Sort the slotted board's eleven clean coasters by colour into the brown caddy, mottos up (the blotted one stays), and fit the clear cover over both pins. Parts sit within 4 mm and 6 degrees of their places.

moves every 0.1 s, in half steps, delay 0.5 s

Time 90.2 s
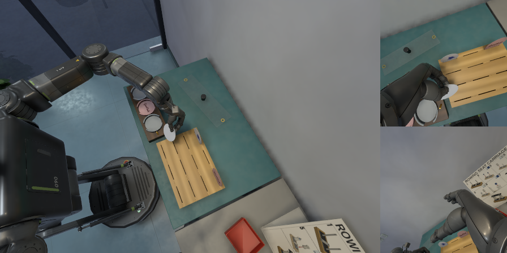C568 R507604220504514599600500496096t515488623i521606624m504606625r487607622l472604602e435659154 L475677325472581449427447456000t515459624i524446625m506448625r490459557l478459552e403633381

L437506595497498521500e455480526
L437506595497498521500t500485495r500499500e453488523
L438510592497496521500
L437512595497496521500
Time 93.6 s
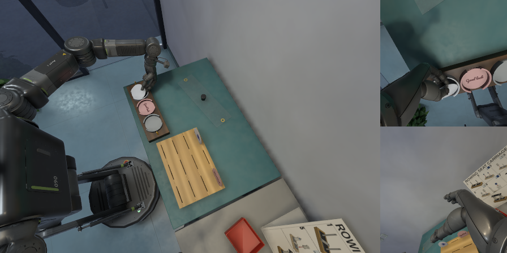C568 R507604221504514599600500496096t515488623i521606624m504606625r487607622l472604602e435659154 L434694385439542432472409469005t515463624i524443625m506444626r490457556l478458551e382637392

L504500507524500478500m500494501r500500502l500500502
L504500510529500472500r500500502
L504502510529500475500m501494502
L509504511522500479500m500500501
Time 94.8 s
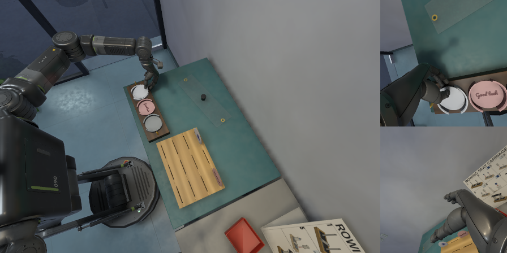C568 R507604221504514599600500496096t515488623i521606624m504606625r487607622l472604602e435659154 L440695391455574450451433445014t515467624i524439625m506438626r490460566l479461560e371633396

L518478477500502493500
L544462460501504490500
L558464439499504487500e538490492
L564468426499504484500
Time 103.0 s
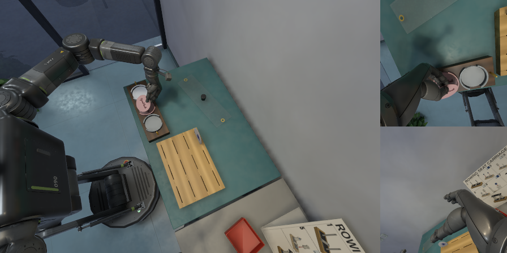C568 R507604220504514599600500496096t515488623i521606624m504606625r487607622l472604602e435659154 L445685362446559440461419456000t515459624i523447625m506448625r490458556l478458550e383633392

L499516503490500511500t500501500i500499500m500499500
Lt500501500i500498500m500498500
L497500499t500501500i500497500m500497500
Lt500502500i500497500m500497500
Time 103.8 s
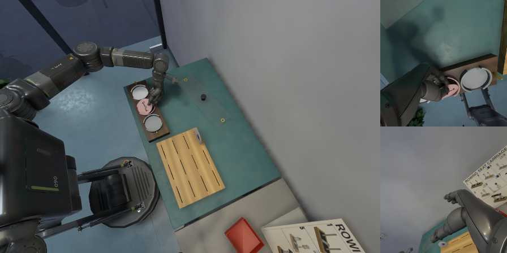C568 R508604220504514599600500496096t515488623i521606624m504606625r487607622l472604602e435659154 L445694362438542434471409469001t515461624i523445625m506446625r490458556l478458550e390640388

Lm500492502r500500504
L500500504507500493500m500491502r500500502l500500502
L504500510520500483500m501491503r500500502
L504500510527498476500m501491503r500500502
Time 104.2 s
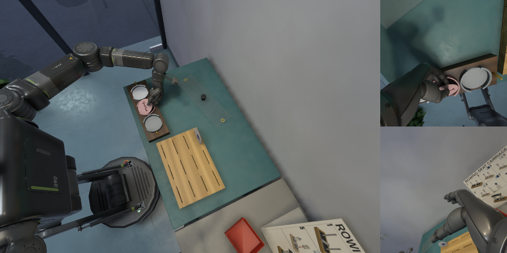C568 R507604220504514599600500496096t515488623i521606624m504606625r487607622l472604602e435659154 L445694362438542434471409469010t515466624i523440625m506443624r490458559l478459553e390639388

L503502508528500473500m501492503r500500502l500500502
L506502510524500475500m500498501
L514504517519500481500
L518500521513500487500m500499501l501500501e499488503
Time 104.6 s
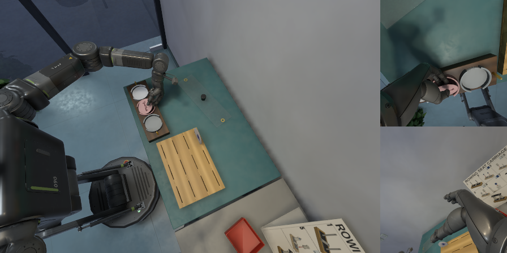C568 R507604220504514599600500496096t515488623i521606624m504606625r487607622l472604602e435659154 L446694362440547436468412465012t515467624i523439625m506441624r490459564l478460557e388638389

L521488522509500492500m500502500l501501501
L511478514507500493500m500503499
L496474498507500493500m500503499
L480488484
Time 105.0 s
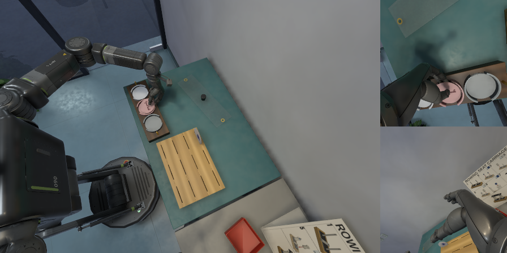C568 R507604220504514599600500496096t515488623i521606624m504606625r487607622l472604602e435659154 L448695365451569447453427450015t515467624i523439625m507436626r490460566l478460559e382636392

L475508476t500502500i500499500m500500499
L488508484502502496500t500507500i500493500m500494500
L509486499504508491500t500512500i500488500m500489500
L536466512506516484500
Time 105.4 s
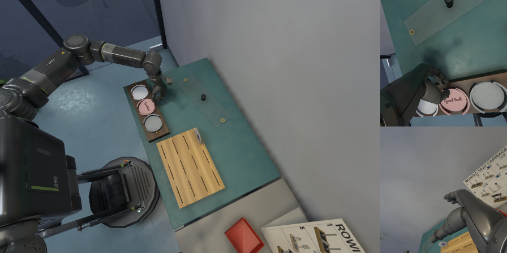C568 R508604220504514599600500496096t515488623i521606624m504606625r487607622l472604602e435659154 L451693369455575452449434445014t515467624i523439625m506437626r490460566l479461560e382634393

L558464517509522480500m500494500
L572468516511526476500
L573476515513526475500
L572484513512526474500e532492487
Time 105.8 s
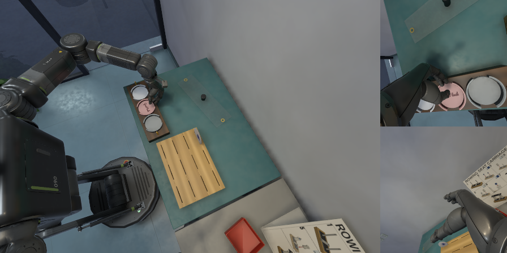C568 R507604220504514599600500496096t515488623i521606624m504606625r487607622l472604602e435659154 L449693365457578454446437444021t515471624i523435625m507435625r490460566l479461560e379634394

L572490513512526474500
L572492513512526474500
L570496513512526474500
L570498513512528474500
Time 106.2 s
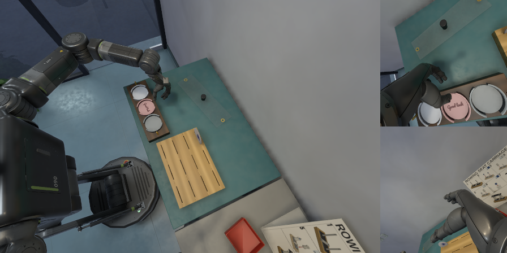C568 R507604220504514599600500496096t515488623i521606624m504606625r487607622l472604602e435659154 L462687369463587466429450451037t515479624i523427625m507427625r490460566l479461560e386632392

L571502511512526474500
L574504512512526474500
L574508512512526474500
L577514513512526474500e534514471
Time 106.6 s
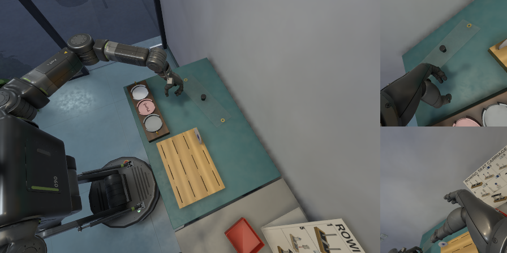C568 R507604220504514599600500496096t515488623i521606624m504606625r487607622l472604602e435659154 L478685372474595480413469463038t515479624i523427625m507427625r490460566l479461560e392632388

L580520513512526474500
L571526511508520479500
L555534508504510488500
L530530507501504494500
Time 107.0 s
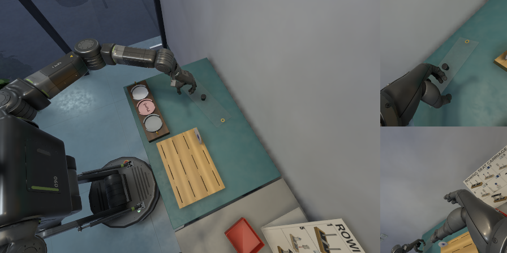C568 R507604220504514599600500496096t515488623i521606624m504606625r487607622l472604602e435659154 L495686375489599492403488480038t515479624i523427625m507427625r490460566l479461560e399635383

hold
L499502503
hold
hold
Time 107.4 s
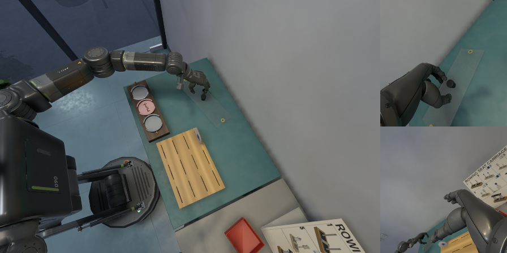C568 R508604220504514599600500496096t515488623i521606624m504606625r487607622l472604602e435659154 L511691378504600500400504496038t515479624i523427625m507427625r490460566l479461560e408639374

L497502499
L497514499
L498528501
L500536500
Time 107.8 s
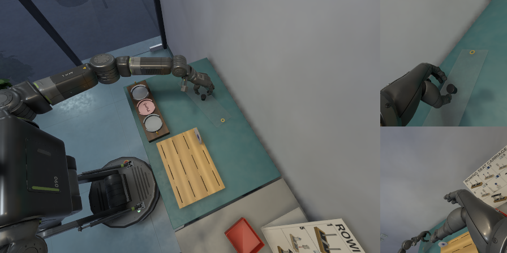C568 R507604220504514599600500496096t515488623i521606624m504606625r487607622l472604602e435659154 L514694378506600500400506497038t515479624i523427625m507427625r490460566l479461560e410640372

L500536500t500497500i500502500m500503500
L498528501t500492500i500508500m500508500
L498516501502500499500t500489500i500511500m500511500
L498506501t500498500i500503500m500501500
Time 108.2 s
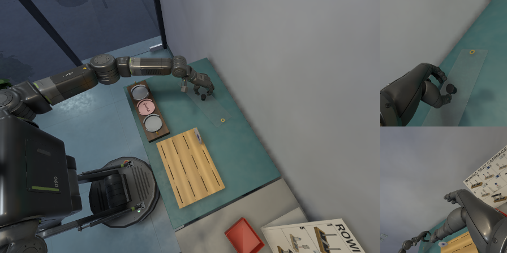C568 R508604220504514599600500496096t515488623i521606624m504606625r487607622l472604602e435659154 L514696378506600500400506497038t515479624i523427625m507427625r490460566l479461560e410642371

L498502501t500492498i500503499m500504498r500500499l500500499
Lt502481494i499507497m499508496r500500497l500500497
Lt503469488i498515495m499516494l501500497
Lr500500497
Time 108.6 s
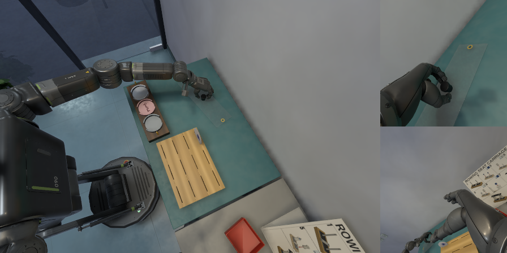C568 R508604220504514599600500496096t515488623i521606624m504606625r487607622l472604602e435659154 L515703378506600500400506497029t515475624i524431625m507432625r490460566l479461560e411645369

L498494501i498515496r500500497l501499497
L496478500t502477491i498513496m500511495
L493460500t501483494i499510497m500509496r500500497
L482438497500502500500m500509497r500500497l500500498
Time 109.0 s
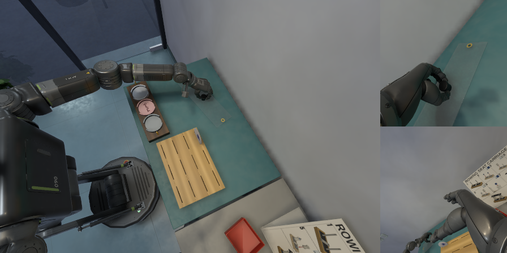C568 R507604220504514599600500496096t515488623i521606624m504606625r487607622l472604602e435659154 L515704378506600501400506497018t515468623i524435624m506436624r490460564l479461558e412645369

L466422495500504500500t501482493l500500498e463462550
L444418491499506498500t502479492i498511497m499510496r500499497l500500498e442460565
L427428485498508501500t502477491i498513496m499512495l500499498
L410440482498508501500t503476490m499512494
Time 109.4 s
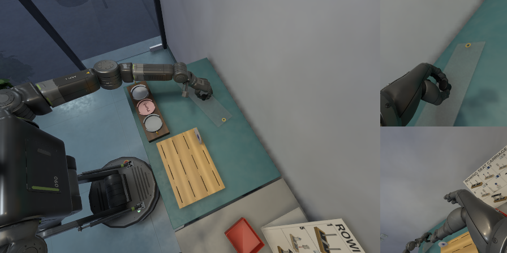C568 R508604220504514599600500496096t515488623i521606624m504606625r487607622l472604602e435659154 L515702378506600501400506497016t515467623i524435625m506437624r490460561l479460555e410643371

L404448480500508500500t503474490i497516495m500513494r499499499
L401460478500508500500i497515495r499499499l500499499
L401468478498508501500t502475490
L398478477498508501500e417482534
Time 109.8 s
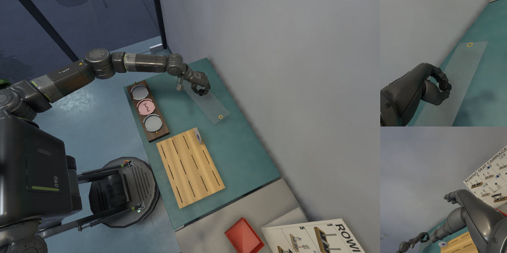C568 R507604220504514599600500496096t515488623i521606624m504606625r487607622l472604602e435659154 L506687376507600500400507500016t515467623i524435625m506437625r491459558l479460553e399636383

L396482478498508501500t502477491i498514496m500512495r500499499
L393488478498508501500t502478492
L395494477498508501500i498513496m500511496
L395502477498508501500t502479493
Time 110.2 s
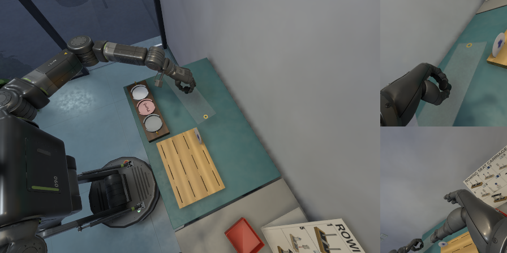C568 R507604220504514599600500496096t515488623i521606624m504606625r487607622l472604602e435659154 L487677372507600501400507505015t516467623i524435625m506438624r490458557l478459551e381633393

L398510477499508503500t501480493i497512496m499510496
L403524479499506503500t501481493
L415534483500504500500t501482494i498511497m499509496
L440540488
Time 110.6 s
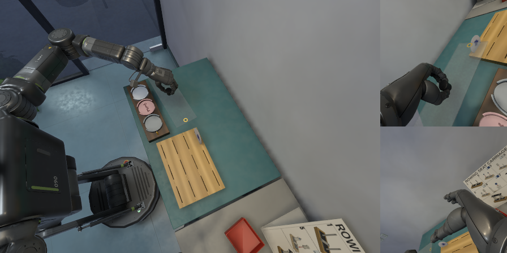C568 R507604220504514599600500496096t515488623i521606624m504606625r487607622l472604602e435659154 L465675367507600500401507511016t515467623i524436625m507438625r490457556l478458551e362631399

L467538493498502501500
L488524496
hold
hold
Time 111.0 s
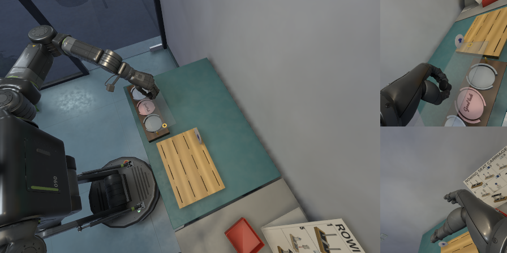C568 R507604220504514599600500496096t515488623i521606624m504606625r487607622l472604602e435659154 L444678362506600499401506515016t515467623i524436625m506438625r490457556l478458551e344629399

hold
hold
hold
L501500502
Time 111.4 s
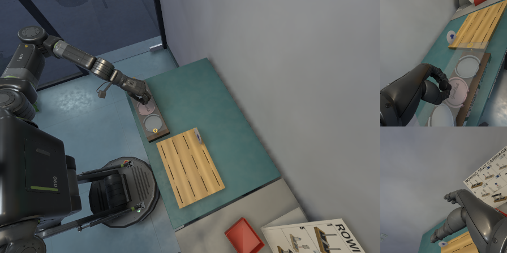C568 R507604220504514599600500496096t515488623i521606624m504606625r487607622l472604602e435659154 L438684361507600499402507516016t515468624i524436625m506438625r490457556l478458551e340629399

hold
L501500502
hold
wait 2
L497506499500498500500
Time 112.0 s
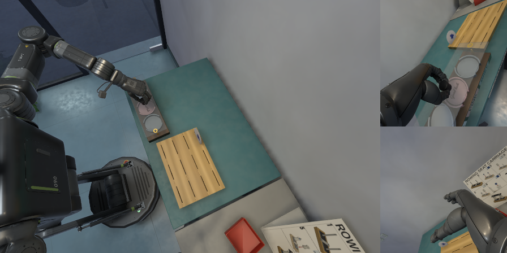C568 R507604220504514599600500496096t515488623i521606624m504606625r487607622l472604602e435659154 L438685361506600499402506516016t515468624i524436625m506438625r490457556l478458551e340630399

L497514499
L498516501502498499500t502483494m500508496
L500514500
L500514500
L500514500
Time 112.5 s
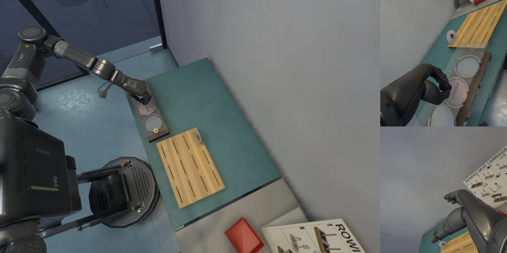C568 R507604220504514599600500496096t515488623i521606624m504606625r487607622l472604602e435659154 L438685361506600499401506516016t515468624i524436625m506438625r490457556l478458551e340630399

Lt501481493i497512496m500509496
L500502500
hold
hold
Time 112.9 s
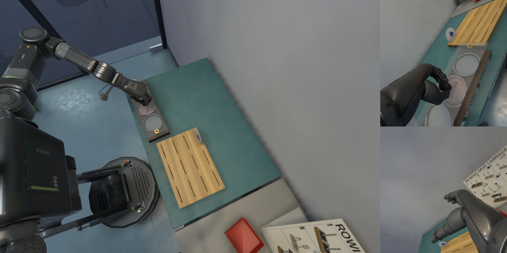C568 R507604220504514599600500496096t515488623i521606624m504606625r487607622l472604602e435659154 L438689361507600500401507515016t515468624i524436625m506438625r490457556l478458551e341631399

L500504500498500501500t502480493
L501510502t502479493
L501512502498502501500i498513496
L500510500
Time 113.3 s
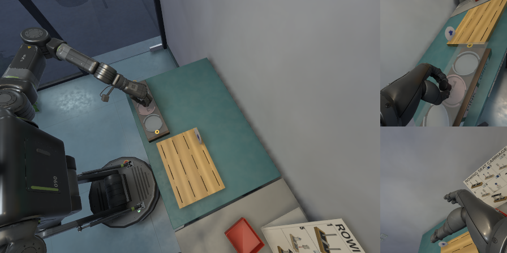C568 R507604220504514599600500496096t515488623i521606624m504606625r487607622l472604602e435659154 L438690361507600500401507515016t515468623i523436625m506438625r490457556l478458551e341631399

L498506501
L498504501t501485495i498509497m500507497
Lt500495499i499503499m500502499
Lt500501500i500499500m500499500
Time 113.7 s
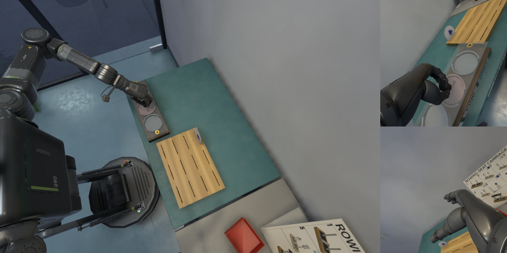C568 R507604220504514599600500496096t515488623i521606624m504606625r487607622l472604602e435659154 L438692361506600499401506516016t515468624i523436625m506438625r490457556l478458551e341632399

Lt500501500i500499500m500499500
Lt500502500i500499500m500498500
Lt500502500i500498500m500498500
Lt500507500i500494500m500493500r500501501l500501501
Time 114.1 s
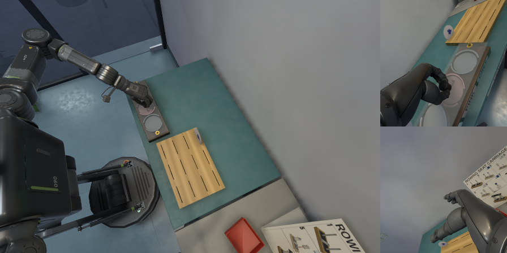C568 R507604220504514599600500496096t515488623i521606624m504606625r487607622l472604602e435659154 L438693361506600499401506516018t515469624i524434625m506437625r490457556l478458551e341632399

Lt500509500i500491500m501489500r500503503
Li500494500m501491500r500502506l500502505
Li500498500m501496500
Lr500500503
Lr500500502l501501503
Lt500501501m500500501r500500502l501501503
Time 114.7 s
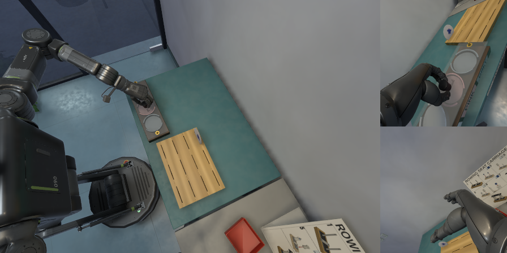C568 R507604220504514599600500496096t515488623i521606624m504606625r487607622l472604602e435659154 L438693361506600499401506516030t515475624i524429625m506431625r490459557l478459551e341632399

Lr500500502
Lr500500502
L500498500r500500502l500499501
L500496500r500500502
L500492500
L500476500
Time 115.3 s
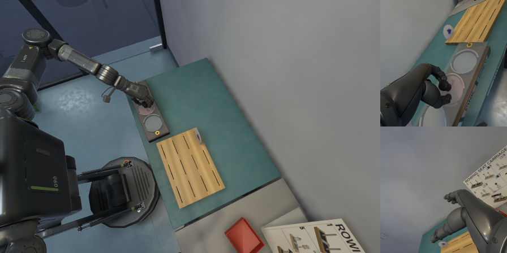C568 R507604220504514599600500496096t515488623i521606624m504606625r487607622l472604602e435659154 L438693361506600499401506516039t515480625i524426625m507426626r490460564l479462558e341632399

L498454501
L494426499
L487406494
L476398489
L469402484
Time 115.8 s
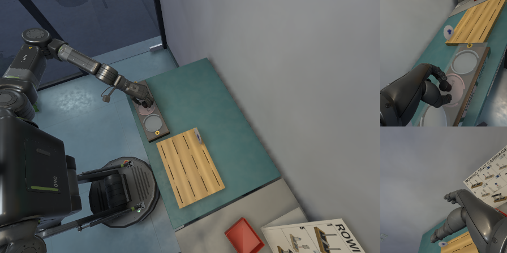C568 R507604220504514599600500496096t515488623i521606624m504606625r487607622l472604602e435659154 L438691361506600499401506516039t515480625i524426625m507426626r490460566l478461559e341631399

L465422482
L467446485
L480472491
hold
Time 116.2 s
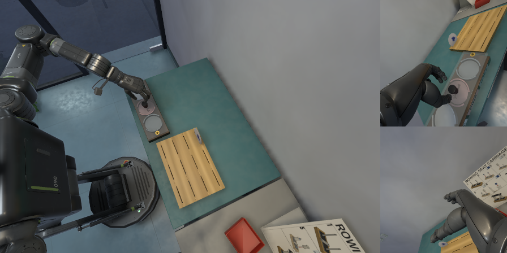C568 R507604220504514599600500496096t515488623i521606624m504606625r487607622l472604602e435659154 L435673360506600499401506516039t515480625i524426625m507426626r490460566l478461559e337627398

hold
L501500502
hold
hold
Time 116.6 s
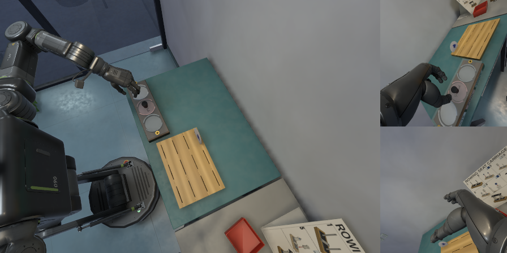C568 R507604220504513599600500496096t515488623i521606624m504606625r487607622l472604602e435659154 L429661357506600499401506516039t515480625i524426625m507426626r490460566l478461559e333624398

hold
hold
hold
hold
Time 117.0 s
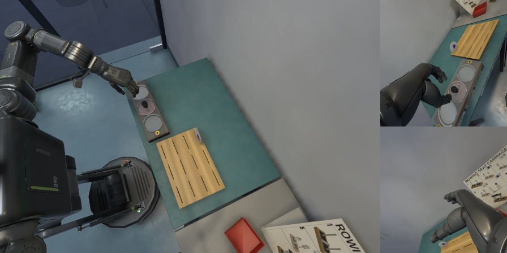C568 R507604220504514599600500496096t515488623i521606624m504606625r487607622l472604602e435659154 L429661357506600499401506516039t515480625i524426625m507426626r490460566l478461559e333624398

hold
hold
hold
hold
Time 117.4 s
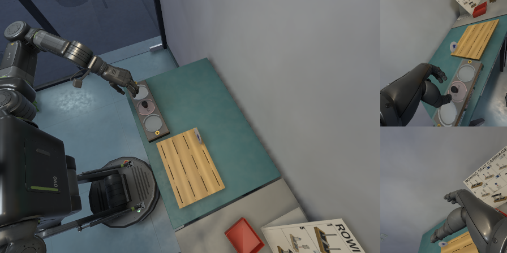C568 R507604220504514599600500496096t515488623i521606624m504606625r487607622l472604602e435659154 L429661357506600499401506516039t515480625i524426625m507426626r490460566l478461559e333624398

hold
hold
hold
hold
